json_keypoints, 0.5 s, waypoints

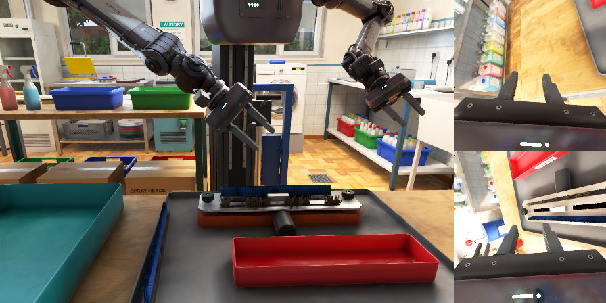R 385 -135 196, 45 62 -64, -30 -57 -76, 42. L 403 305 214, 82 8 -57, -36 -70 -61, 42. Base. Camera 945 -440 366, -88 35 -31, 37 93 0
{"right": {"points": [331.0, -209.5, 273.4, 394.0, -117.1, 220.0, 375.8, -152.6, 172.9]}, "left": {"points": [305.0, 296.3, 282.1, 392.0, 283.7, 194.7, 414.5, 327.0, 232.7]}, "base": [0.0, 0.0, 0.000]}

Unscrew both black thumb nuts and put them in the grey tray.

{"right": {"points": [327.7, -211.9, 276.1, 403.9, -160.0, 193.4, 355.4, -178.6, 160.0]}, "left": {"points": [345.7, 237.8, 277.8, 400.5, 218.7, 168.3, 442.9, 249.0, 201.7]}}
